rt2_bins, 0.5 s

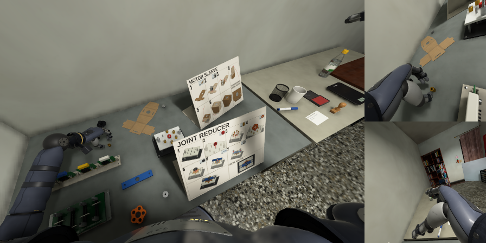R 470 -467 585, 91 -5 -40, 8 -95 31, 96, tips 15 -12 123, 21 106 124, 4 106 125, -13 107 122, -28 104 102. L 492 376 46, 8 -3 -100, -92 39 -9, 31, tips 15 -24 124, 24 -70 125, 7 -70 125, -10 -40 66, -22 -40 59. Base. Camera 125 -5 655, 62 -4 -79, -6 -100 0

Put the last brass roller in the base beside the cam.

0 128 128 128 128 128 128 0 128 128 128 128 128 128 128 128 128 128 128 128 128 128 128 128 128 107 128 128 128 206 128 124 128 128 131 128 128 133 128 128 128 128 128 128 128 128 128 128
